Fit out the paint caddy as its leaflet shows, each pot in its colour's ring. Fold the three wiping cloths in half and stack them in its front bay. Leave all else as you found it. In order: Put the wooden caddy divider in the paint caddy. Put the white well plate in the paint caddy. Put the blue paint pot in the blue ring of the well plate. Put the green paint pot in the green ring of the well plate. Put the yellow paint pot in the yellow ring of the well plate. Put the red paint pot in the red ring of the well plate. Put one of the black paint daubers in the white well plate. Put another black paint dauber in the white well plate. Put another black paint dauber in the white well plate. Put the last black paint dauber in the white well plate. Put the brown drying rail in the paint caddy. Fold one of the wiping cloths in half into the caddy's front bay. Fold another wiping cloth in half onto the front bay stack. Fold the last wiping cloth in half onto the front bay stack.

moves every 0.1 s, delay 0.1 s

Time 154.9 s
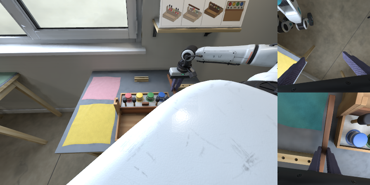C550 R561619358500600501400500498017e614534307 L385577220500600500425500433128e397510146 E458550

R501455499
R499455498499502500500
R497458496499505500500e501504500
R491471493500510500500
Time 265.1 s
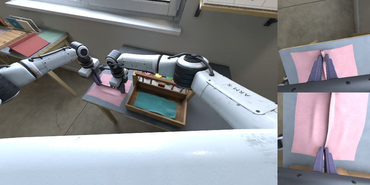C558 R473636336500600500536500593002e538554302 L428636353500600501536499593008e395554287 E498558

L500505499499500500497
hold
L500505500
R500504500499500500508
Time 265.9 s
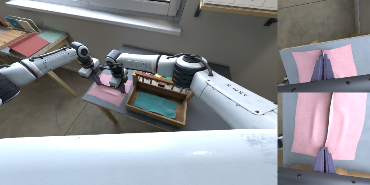C558 R473636336500600500536500593002e538553302 L428636353500600500536500593003e395554287 E498558

L500505500
hold
hold
hold
hold
hold
L500504500
hold
L500505500
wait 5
L500504500
hold
hold
R500504500500500500505 L500504500500500500497
hold
hold
R500503500 L500504500500500499505
R500501500500500501500 L500501500
R500498500 L500498499
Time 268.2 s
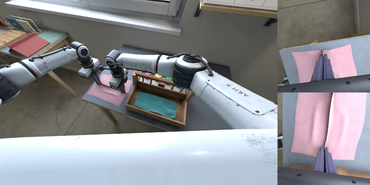C558 R473636336500600500536500593002e538553302 L428636353500600500536500593002e395554287 E498558

R500493500 L500494499
R500490500 L500490500
R500488500 L500487500
R500485500 L500485500
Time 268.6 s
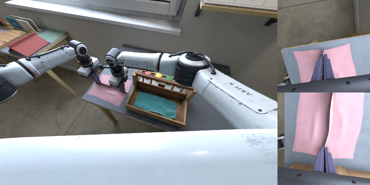C558 R473633336500600500536500593002e540551303 L428633353500600500536499593003e394553287 E498558

R500481500 L500482500
R500478500 L500479499499500500500
R500476500 L500476500
R500475500 L500474500
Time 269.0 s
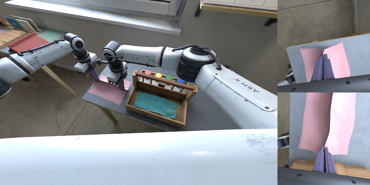C558 R473624336499600500536500593002e541546304 L428624353500600500536500593003e393549287 E498558

R500474499 L500473499
R500474499 L500474498
R500473499 L500474498
R500474498500499499500 L500474498500500500500
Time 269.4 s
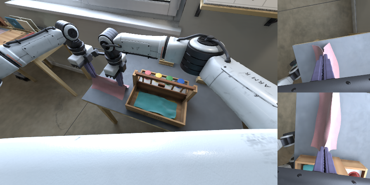C558 R473612335499600500536500593002e542540305 L428612352500600500536500593003e391544286 E498558

R500474498501499499500 L500474497501499500500e495486498
R499474498501499500500 L500474496
R501474497501499500500 L500474496501499499500
R503475497501499499500 L502475495501499499500
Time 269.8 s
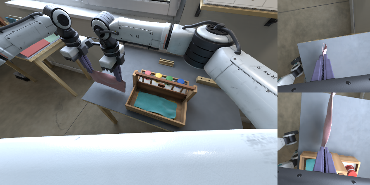C558 R473600334500600502535498594002e543534306 L428600351501600502535498594003e389539285 E498558

R507476495502498499500 L505476492501498499500
R512480494502497499500 L510479489502497499500
R518486493502496499500 L516486486503496500500
R521492492502495499500 L519491485503495500500
